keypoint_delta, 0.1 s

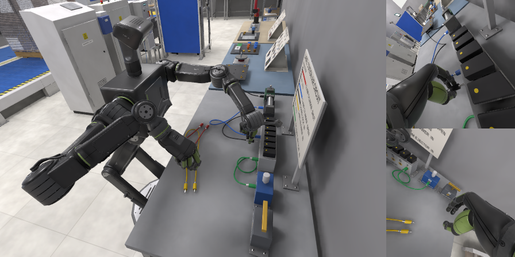R -59 503 462, 0 100 0, 93 0 -37, 24, tips 16 27 124, 24 66 125, 6 66 125, -10 40 66, -21 39 59. L 230 690 774, -3 100 1, -13 0 -99, 9, tips 14 -34 124, 25 -58 126, 6 -58 125, -10 -43 56, -22 -42 51. Base. Camera 749, -5 61 79, 100 8 0

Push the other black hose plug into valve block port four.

R500500499505500499497500502t500500500i500500500m501501500r500500500l500500500 L507501499499500509494500490t505480493i497512496m500509496r500500500l501501501 B500500500
